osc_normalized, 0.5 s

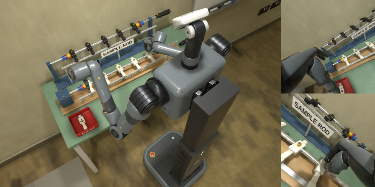R 570 -205 134, 1 0 -100, 100 -6 1, 3, tips 17 36 123, 24 57 124, 6 55 125, -14 43 56. L 468 337 372, 0 0 -100, -100 0 0, 96, tips 17 13 122, 29 -106 123, 6 -107 125, -18 -107 121. Base. Camera -323 515 1390, 44 -30 -85, -63 -78 -4

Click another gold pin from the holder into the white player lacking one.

[0.000, 0.000, -0.030, 0.000, 0.000, 0.000, 1.00, 0.000, 0.000, 0.000, 0.000, 0.000, 0.000, 0.000, 0.000, 0.000, 0.000, 0.000, 0.000, 0.000, 0.000, 0.000, 0.000, 0.000, 0.000, -1.00, 0.000, 0.000, 0.000, 0.000, 0.000, 0.000, 0.000, 0.000, 0.000, 0.000, 0.000, 0.000, 0.000, 0.000, 0.000]
